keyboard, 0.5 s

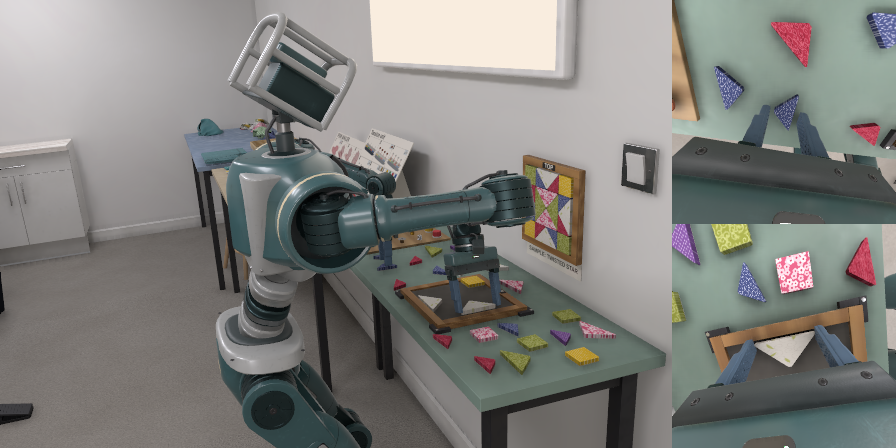R 269 593 1260, 8 96 -27, -96 0 -28, 83. L 91 598 1605, 0 100 1, 20 0 -98, 39. Base. Camera 628, -2 29 96, 100 8 0

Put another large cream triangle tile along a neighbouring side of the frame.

R> d1 f2 s1 z15 L> f9 x17
